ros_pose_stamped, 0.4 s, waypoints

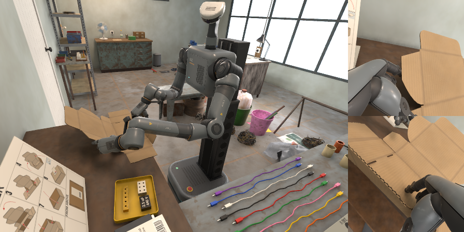R 472 -41 14, -1 0 -100, 97 26 -1, 71, tips 17 -13 122, 29 105 124, 6 44 75, -13 40 67. L 679 164 81, -4 -82 -57, -100 -1 8, 71, tips 17 13 122, 29 -106 124, 6 -44 75, -13 -40 67. Base. Camera 687 891 614, -38 -78 -49, -91 41 4
right_pose: {position: {x: 0.4721, y: -0.0407, z: 0.0144}, orientation: {x: -0.610, y: -0.792, z: 0.000, w: 0.004}}
right_gripper: {position: 0.0709}
right_thumb: {thumb_x: 0.0169, thumb_y: -0.0127, thumb_z: 0.1218}
right_index: {index_x: 0.0290, index_y: 0.1053, index_z: 0.1237}
right_middle: {middle_x: 0.0056, middle_y: 0.0440, middle_z: 0.0750}
right_ring: {ring_x: -0.0131, ring_y: 0.0401, ring_z: 0.0670}
left_pose: {position: {x: 0.6794, y: 0.1644, z: 0.0808}, orientation: {x: 0.643, y: -0.611, z: 0.301, w: 0.350}}
left_gripper: {position: 0.0709}
left_thumb: {thumb_x: 0.0170, thumb_y: 0.0127, thumb_z: 0.1215}
left_index: {index_x: 0.0290, index_y: -0.1056, index_z: 0.1236}
left_middle: {middle_x: 0.0056, middle_y: -0.0439, middle_z: 0.0751}
left_ring: {ring_x: -0.0131, ring_y: -0.0403, ring_z: 0.0668}
base: {forward: 0.0000, left: 0.0000, turn_left: 0.000}

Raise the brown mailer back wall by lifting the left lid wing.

right_pose: {position: {x: 0.4704, y: -0.0414, z: 0.0069}, orientation: {x: -0.610, y: -0.792, z: 0.016, w: 0.012}}
right_gripper: {position: 0.0689}
right_thumb: {thumb_x: 0.0172, thumb_y: -0.0120, thumb_z: 0.1218}
right_index: {index_x: 0.0291, index_y: 0.1032, index_z: 0.1244}
right_middle: {middle_x: 0.0056, middle_y: 0.0438, middle_z: 0.0756}
right_ring: {ring_x: -0.0130, ring_y: 0.0401, ring_z: 0.0669}
left_pose: {position: {x: 0.6161, y: 0.1595, z: 0.1312}, orientation: {x: 0.596, y: -0.594, z: 0.384, w: 0.378}}
left_gripper: {position: 0.0710}
left_thumb: {thumb_x: 0.0169, thumb_y: 0.0126, thumb_z: 0.1215}
left_index: {index_x: 0.0292, index_y: -0.1055, index_z: 0.1237}
left_middle: {middle_x: 0.0056, middle_y: -0.0436, middle_z: 0.0759}
left_ring: {ring_x: -0.0130, ring_y: -0.0403, ring_z: 0.0667}
